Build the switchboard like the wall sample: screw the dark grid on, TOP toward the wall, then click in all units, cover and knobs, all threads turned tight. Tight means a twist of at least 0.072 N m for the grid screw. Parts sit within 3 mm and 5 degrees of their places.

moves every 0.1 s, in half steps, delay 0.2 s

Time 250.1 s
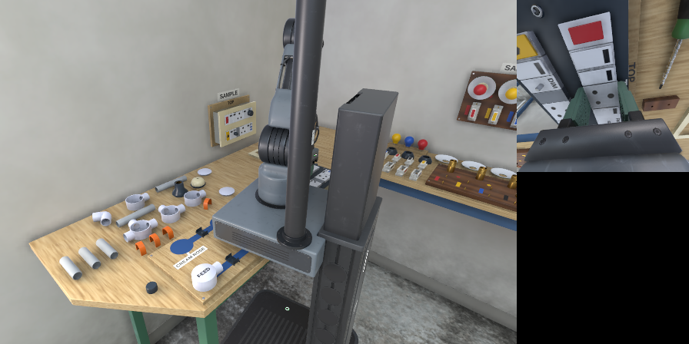C528 R547638520500600500422500563045e535510489

hold
hold
R498522500
R498512500500500500510
R500504500500500500509
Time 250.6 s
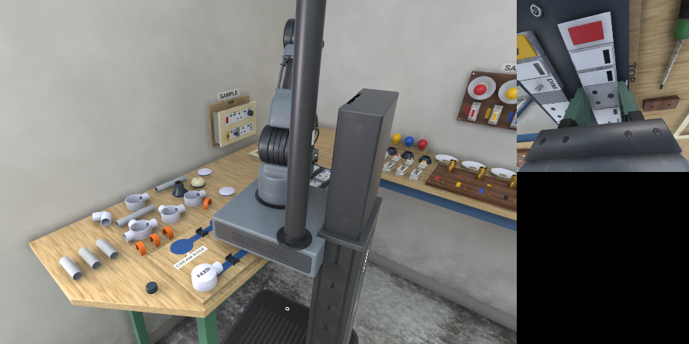C528 R547638520500600500422500563045e535510489

R500500500
hold
R500498500
hold
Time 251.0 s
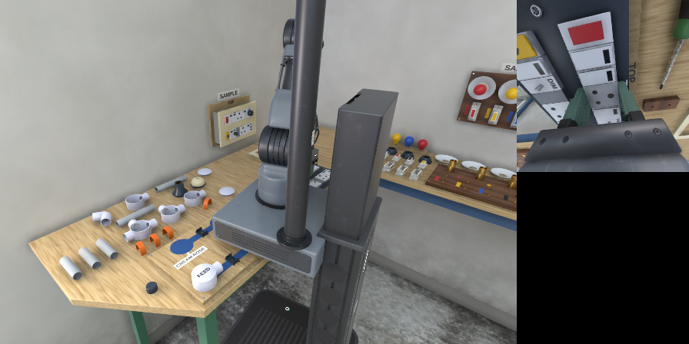C528 R547638520500600500422500563054e535510489

hold
hold
hold
R498484500
R498468504500500500491
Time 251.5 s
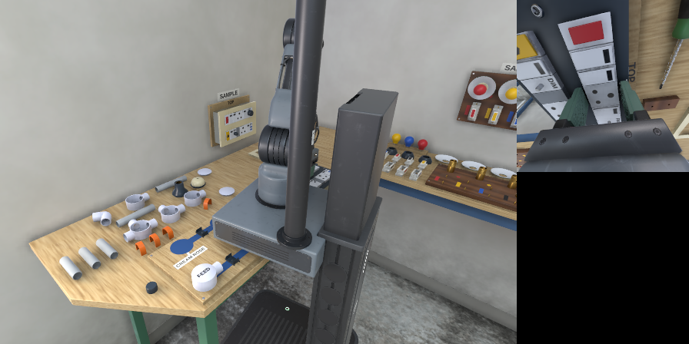C528 R547638520500600500422500563054e535510488

R490466528
R478472556
R468484582
R464496600
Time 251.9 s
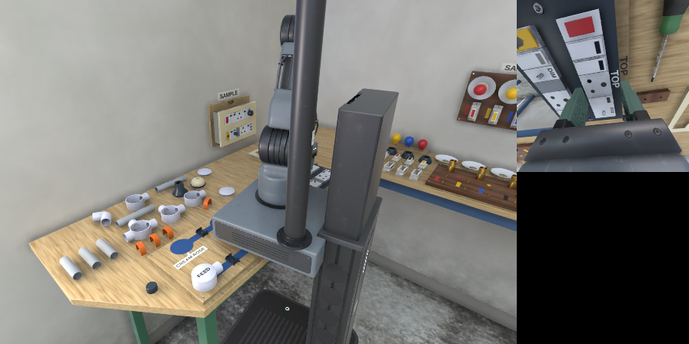C528 R545631526500600500422500563051e531508485

R460500606
R460500606500502500500
R460500606
R460502606
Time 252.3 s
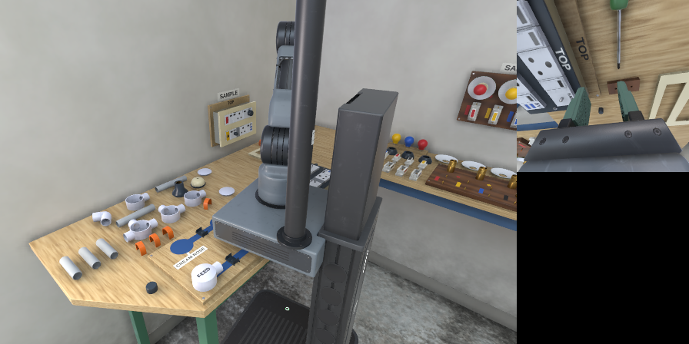C528 R537630549501600499423501563045e528514497

R460502608
R460500606502502502500
R462500606
R462502606
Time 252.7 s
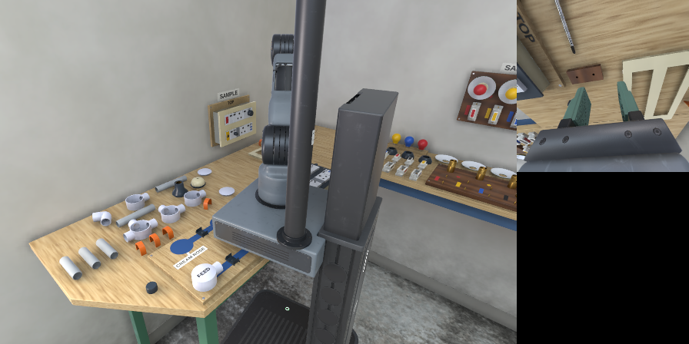C528 R528630573500600499423501564045e524524510

R460510606
R464520598
R474540570
R486554540
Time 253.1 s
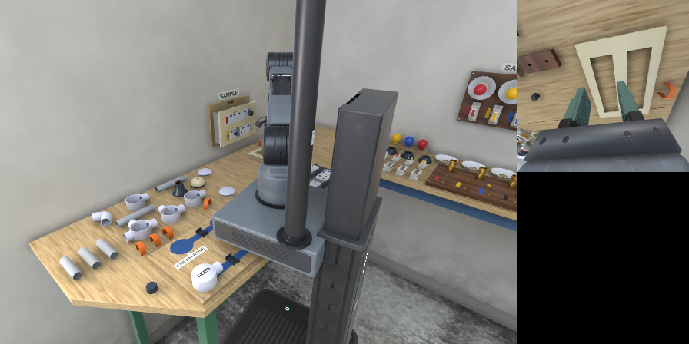C528 R520632593500600499423500564045e521535519

R496552516
R500538504
R502520500
hold
